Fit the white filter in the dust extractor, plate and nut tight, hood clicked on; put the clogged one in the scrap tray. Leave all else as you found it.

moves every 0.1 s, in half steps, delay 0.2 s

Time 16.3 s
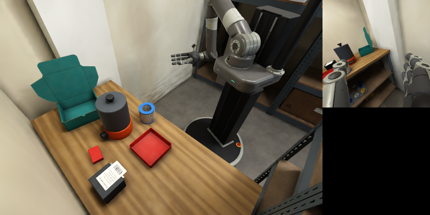C546 R532659522403507477481536591153t500408676i530590678m500590678r470590678e584556541

hold
B503500506
B510500520
B519501538
R495500496 B526501553
B530502558
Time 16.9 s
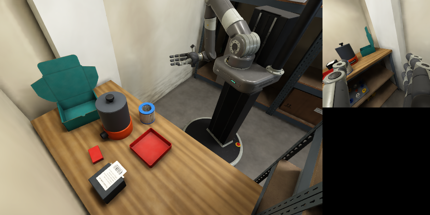C546 R525659515405507471475536590153t500408676i530590678m500590678r470590678e576556536

R499500497 B529501557
B524501547
B516501532
B507500514
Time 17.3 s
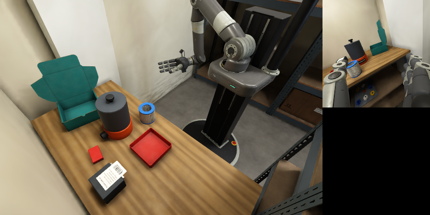C546 R507659490411507456461536585153t500408676i530590678m500590678r470590678e554556520

R504500505
hold
hold
hold
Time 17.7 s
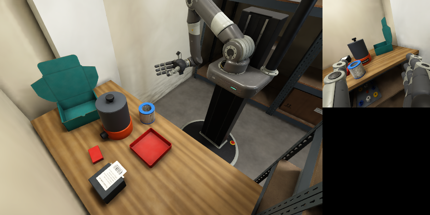C546 R505659487412507454459536584153t500408676i530590678m500590678r470590678e551556518

hold
hold
Ri500502499r500502499
Ri500511495r500511495
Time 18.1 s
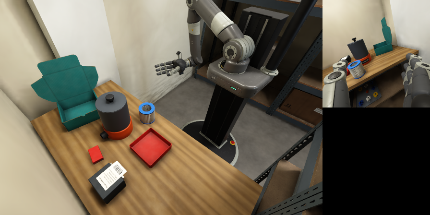C546 R505659487412507454459536584153t500408676i530590678m500590678r470590678e551556518

Ri500517491r500517491
Ri500523487r500523487
Ri500521487r500521487
Ri500518487r500518487
hold
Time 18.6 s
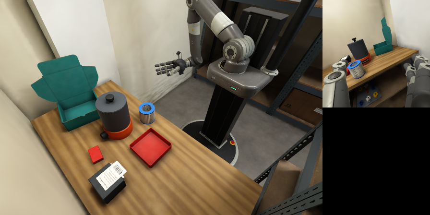C546 R505659487412507454459536584153t500407676i530611668m500590678r470611668e551556518

hold
Ri500504497r500504497
R494496491t500509500i500503497m500492500r500503497
R483492478501500498500t500512500m500488500
R469484456505500496500t500511500m500489500
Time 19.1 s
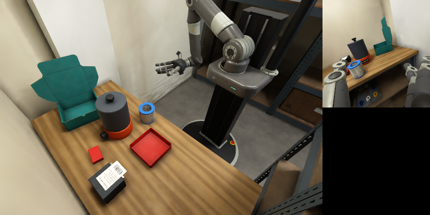C546 R505659487412507454459536584153t500408676i530623658m500590678r470623658e551556518

R454476435506500494500t500509499m500490499
R441468417506500494500t500508499m500489499
R435466409507500493500t500507500m500489500
R434464406507500493500t500506500m500488500
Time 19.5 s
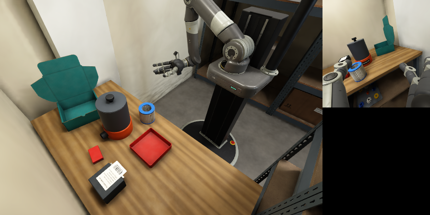C546 R497655476412511454460535585130t500422676i530625657m500574678r470625657e542548505

R433464405507500493500t500507500m500487500
R433464405508502491500t500507500m500488500
R434462406512502489500t500508499m500488500
R435460404516500486500t500508499m500488500
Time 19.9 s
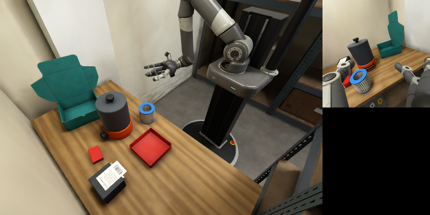C546 R482647455413518454461532586107t500429676i530625657m500559678r470625657e535534479

R436458403518500483500t500509500m500488500
R439460409520502480500t500509500m500495500e580422397
R447464419521502478500t500510500m500496500e585434422
R452464427524502477500t500510500e580448437
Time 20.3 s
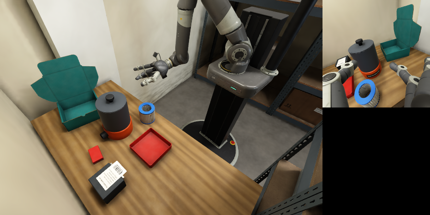C546 R467639434416533457464526590084t500438676i530625657m500545678r470625657e545518453

R457466430524502477500t500510500
R459470434524502477500t500502500m500495500
R463472436524500477500t500501500m500499500e544482461
R466472438525500476500t500505500e531490463
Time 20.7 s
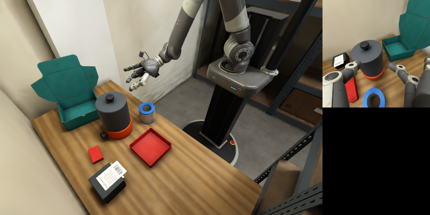C546 R457632417422553465469517594071t500449676i530625657m500543678r470625657e560509442

R468474442525500476500t500505500e515496476
R472478451524500477500t500505500e496502502
R475482465518502483500t500508499i500498502m500487498r500498502e482506524
R482486479512502489500t500502500i500500501m500501500r500500501
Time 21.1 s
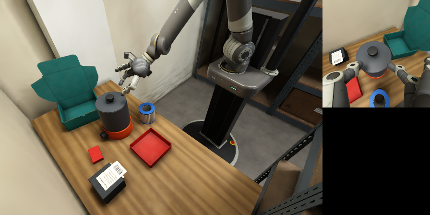C546 R450627404433571476471506596067t500452676i530625657m500542678r470625657e563508437

R493494488m500503500
hold
hold
Ri500501499r500501499
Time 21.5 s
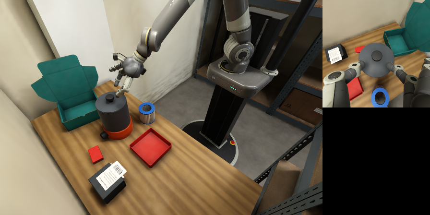C546 R447624400438577482472500596062t500456676i530624657m500541678r470624657e560509441

hold
hold
R491512499501500498500
R481526497i500502498r500502498
R468538494
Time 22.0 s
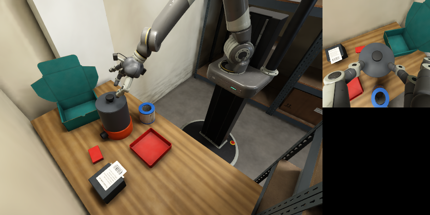C546 R447624400438577482472500596064t500455676i530623658m500542678r470623658e559509441

R462542492502500501500
R467540493
R471534493
R479524496
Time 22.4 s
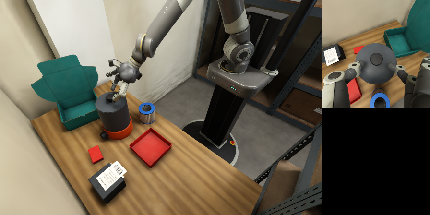C546 R440633398439577482472500596064t500455676i530623659m500542678r470623659e550515436

R488518497
R494508498
hold
hold
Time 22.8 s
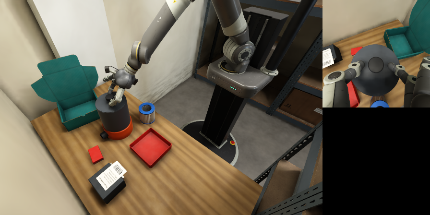C546 R436638397439577482472500596064t500456676i530623659m500542678r470623659e546517432

Rt500505500i500502498m500495500r500502498
hold
hold
Rt500505500m500495500
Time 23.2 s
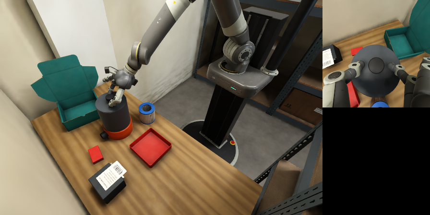C546 R436638397439577482472500596059t500457676i530622659m500539678r470622659e547517432

Rt500505500m500495500
Rt500505500
Rt500505500m500496500
Rt500506500m500496501
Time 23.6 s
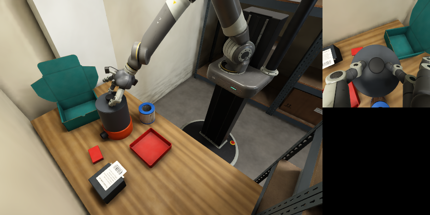C546 R436638397439577482472500596051t500460676i530622660m500534678r470622660e547517432

Rm500496500
Rt500506500m500495500
Rt500506500m500494500
Rt500506500
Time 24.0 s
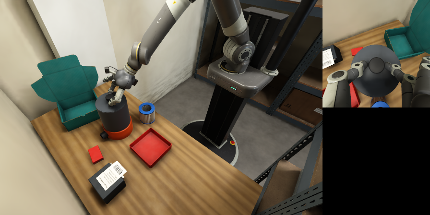C546 R436638397439577482472500596042t500464676i530622660m500530678r470622660e547517432

Rt500506500m500501500
Rt500506499
R497502501t500507499m500501499
Rt500508498i500502498m500488497r500502498
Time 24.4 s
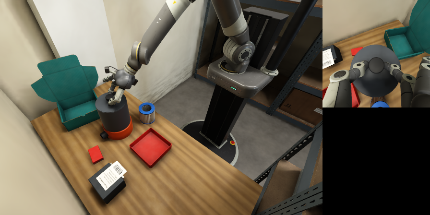C546 R436638397439577482472500596038t500469677i530622660m500530679r470622660e547517432

Rt500521492i500499500m500466486r500499500
Rt500534485i500496503m500449473r500496503
R499496502t500538481i500493505m500445467r500493505
R499486502t500538481i500494504r500494504
